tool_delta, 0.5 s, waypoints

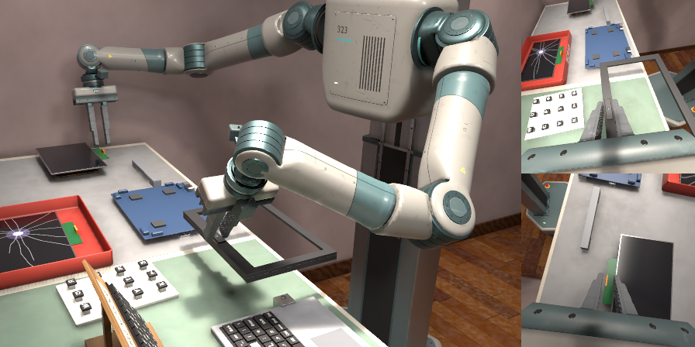R -482 476 1602, 15 95 -26, -86 0 -51, 24. L -71 443 910, -29 80 53, 88 0 48, 22. Base. Camera 531, 1 34 94, 100 -3 0

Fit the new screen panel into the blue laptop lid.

R497499507500499500500 L500500500500500500478 B500500500
